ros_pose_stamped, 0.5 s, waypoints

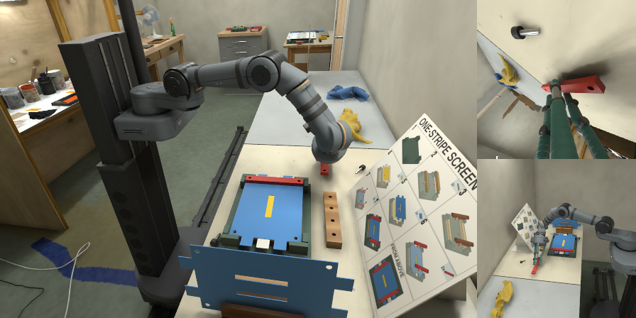R 658 49 36, 1 76 -65, -3 -65 -76, 30. Base. Camera 583 -860 572, -22 83 -52, 97 22 -7
pose: {position: {x: 0.6584, y: 0.0492, z: 0.0357}, orientation: {x: -0.908, y: 0.014, z: -0.001, w: 0.420}}
gripper: {position: 0.0302}
base: {forward: 0.0000, left: 0.0000, turn_left: 0.000}

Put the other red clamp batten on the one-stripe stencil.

pose: {position: {x: 0.6383, y: -0.0031, z: 0.0863}, orientation: {x: -0.901, y: 0.104, z: -0.041, w: 0.419}}
gripper: {position: 0.0206}
base: {forward: 0.0000, left: 0.0003, turn_left: 0.000}
